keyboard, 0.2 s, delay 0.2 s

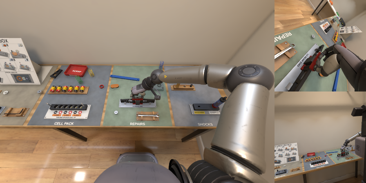R 0 553 326, 1 100 0, -100 1 0, 1, tips 15 28 90, 16 47 91, 5 37 59, -8 34 52. Base. Head 0 56. Camera 620, 0 83 56, 100 0 0

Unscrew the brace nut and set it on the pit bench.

> f1 s1 q23 x1 thumb 1 1 0 middle 0 0 -2 ring 0 0 -2
